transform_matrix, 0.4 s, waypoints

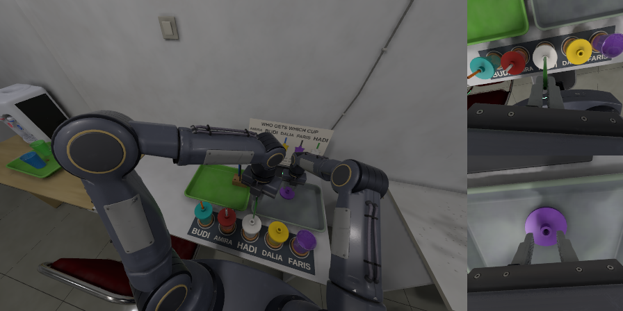R 610 -138 59, 0 0 -100, 0 -100 0, 36. L 349 20 307, 0 0 -100, -26 -96 0, 6. Base. Camera 53 22 789, 69 19 -70, 27 -96 0
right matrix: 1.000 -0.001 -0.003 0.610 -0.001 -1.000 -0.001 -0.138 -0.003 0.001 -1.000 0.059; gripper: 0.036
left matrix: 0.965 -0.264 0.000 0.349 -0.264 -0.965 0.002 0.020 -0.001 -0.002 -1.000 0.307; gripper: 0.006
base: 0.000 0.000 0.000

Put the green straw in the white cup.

right matrix: 1.000 0.005 0.001 0.610 0.005 -1.000 -0.002 -0.140 0.001 0.002 -1.000 0.046
left matrix: 0.968 -0.251 -0.003 0.338 -0.251 -0.968 -0.001 0.023 -0.002 0.002 -1.000 0.284; gripper: 0.000
